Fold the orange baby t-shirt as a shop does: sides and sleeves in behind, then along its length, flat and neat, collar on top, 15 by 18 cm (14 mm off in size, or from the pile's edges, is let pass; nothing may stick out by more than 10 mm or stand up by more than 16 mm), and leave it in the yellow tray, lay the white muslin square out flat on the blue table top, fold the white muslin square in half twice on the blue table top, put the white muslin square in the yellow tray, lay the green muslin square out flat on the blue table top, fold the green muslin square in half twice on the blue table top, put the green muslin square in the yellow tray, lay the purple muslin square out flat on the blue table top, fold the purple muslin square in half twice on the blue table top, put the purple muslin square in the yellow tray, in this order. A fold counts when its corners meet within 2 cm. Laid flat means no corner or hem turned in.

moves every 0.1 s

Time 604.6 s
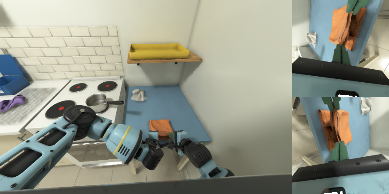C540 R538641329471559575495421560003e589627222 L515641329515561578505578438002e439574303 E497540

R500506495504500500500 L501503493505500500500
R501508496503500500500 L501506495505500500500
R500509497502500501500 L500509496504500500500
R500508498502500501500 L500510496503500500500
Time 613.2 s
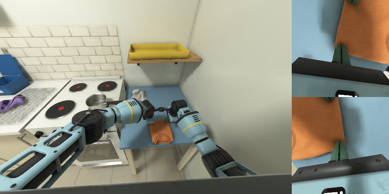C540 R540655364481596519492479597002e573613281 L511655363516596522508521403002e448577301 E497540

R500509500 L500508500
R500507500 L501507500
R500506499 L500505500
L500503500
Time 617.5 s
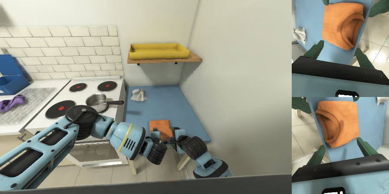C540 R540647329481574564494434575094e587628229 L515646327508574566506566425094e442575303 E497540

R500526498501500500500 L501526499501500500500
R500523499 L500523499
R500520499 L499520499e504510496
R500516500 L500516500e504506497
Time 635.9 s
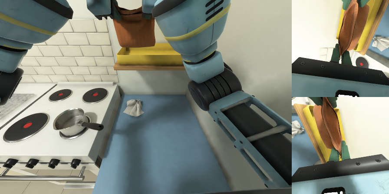C540 R502499359490547588502412547008e545539305 L477499360514547587499588453008e414525294 E497540

hold
hold
hold
hold
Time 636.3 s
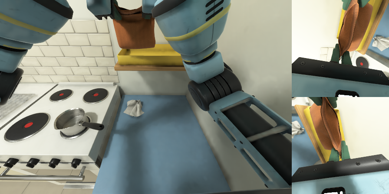C540 R502498359490546588502412547008e546539306 L477498360515546587499588453008e414525296 E497540

hold
hold
hold
hold
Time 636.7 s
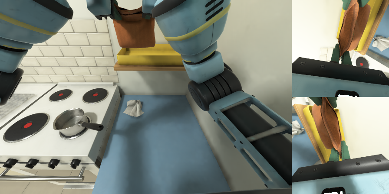C540 R502498359490546588502412547008e546539306 L477498360515546587499588453008e414525296 E497540

hold
hold
hold
hold
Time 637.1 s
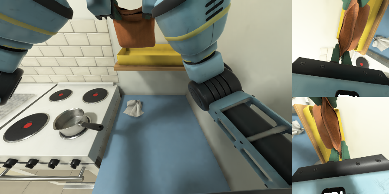C540 R502498359490546588502412547008e546539306 L477498360515546587499588453008e414525296 E497540

hold
hold
hold
hold
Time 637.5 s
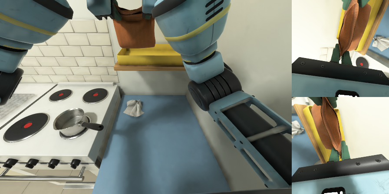C540 R502498359490546588502412547008e546539306 L477498360515546587499588453008e414525296 E497540

hold
hold
hold
hold
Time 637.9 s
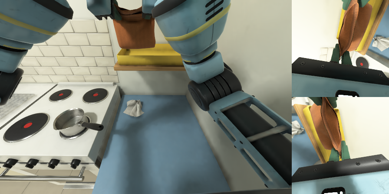C540 R502498359490546588502412547008e546539306 L477498360515546587499588453008e414525296 E497540

hold
hold
hold
hold
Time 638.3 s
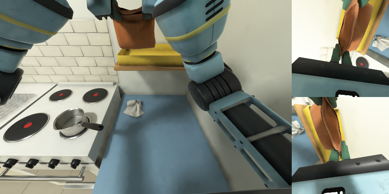C540 R502498359490546588502412547008e546539306 L477498360515546587499588453008e414525296 E497540

hold
hold
hold
R500500504 L500500504
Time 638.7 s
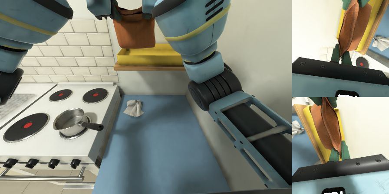C540 R502498359490546588502412547008e546539306 L477498360515546587499588453008e414525296 E497540

R500500509501500500500 L500500509501500500500
R501500512 L500501512
R501501514501501500500 L500501514501500500500
R500500515502501500500 L500500515502499500500
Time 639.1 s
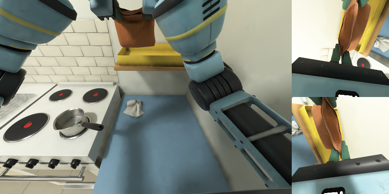C540 R502498364491546588502411546008e546539306 L477498365514546588499589454008e415525296 E497540

R500500516502501499500 L501500517
R501500518502500499500 L501501518502500501500
R501501520503500500500 L501501520503500501500
R501501522503500500500 L500501522503500500500
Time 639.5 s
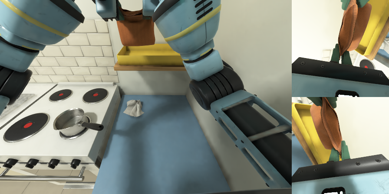C540 R502498371492544590501410544008e547539306 L477498371514544589498590456008e418526297 E497540

R500501523503500500500 L500501523503500500500
R500501523504500500500 L500502523503500500500
R500502524504500500500 L500503524504500500500
R501502526504500500500 L500503525505500500500
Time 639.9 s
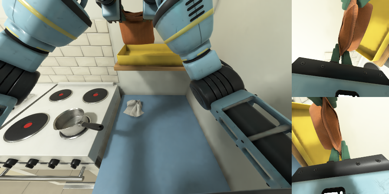C540 R502499382492539592501408539008e547538306 L477499383514539591498592461008e421527298 E497540

R500503526505500500500 L500503526505500500500
R500504526505500500500 L500503527505500499500
R500505526505500500500 L499504527505500500500
R500504526505500500500 L500505526505500500500
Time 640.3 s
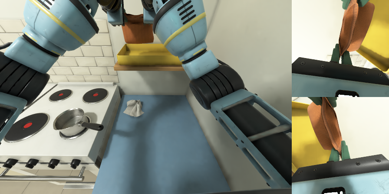C540 R502501393492533594501406533008e546538306 L477501394514533593499594467007e425528299 E497540

R500506525505500500500 L500506524505500500500
R500506523505500500500 L500507523504500500500
R500508523504500500500 L500507523504500500500
R500509522504500500500 L500508522504499499500
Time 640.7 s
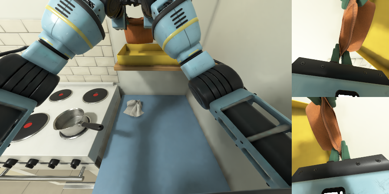C540 R502503403492528596501404528008e545537305 L477503404514528595499596472007e431530300 E497540

R500511522504500500500 L500511522504499499500
R500512520503500500500 L500513520503500500500
R500512517502500500500 L500513517503500500500
R500512511502500500500 L500512511502500500500
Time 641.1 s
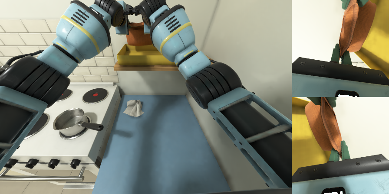C540 R502508412493524597501403524008e543536305 L477508413514524596499597476007e436531301 E497540

R500513506 L500513507
R500514503501500500500 L500513503
R500513502 L500513501
R500512501 L500512500501500500500
